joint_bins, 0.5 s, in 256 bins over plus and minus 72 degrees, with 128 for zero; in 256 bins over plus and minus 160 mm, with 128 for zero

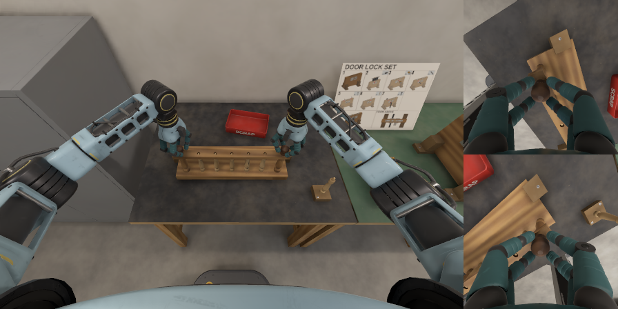R joints 46 27 -45 82 49 -102 161, 529 -187 188, -1 0 -100, -59 -81 0, 17, tips 18 -16 131, 19 17 131, -19 17 131, -19 -17 131. L joints 54 32 -59 82 59 -94 -166, 530 183 187, 0 0 -100, 90 -43 0, 17, tips 19 16 131, 19 -17 131, -19 -16 131, -19 17 131. Torso joints 821. Base. Head 0 55. Camera 127 0 730, 57 0 -82, 0 -100 0

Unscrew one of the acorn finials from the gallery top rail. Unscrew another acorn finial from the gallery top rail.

128 129 126 129 129 129 119 13 128 132 128 128 124 128 128 124 128 128 132 128 127 128 129 128 127 127 138 13 128 124 128 128 132 128 128 132 128 128 124 128 128 128 128 128 128 128
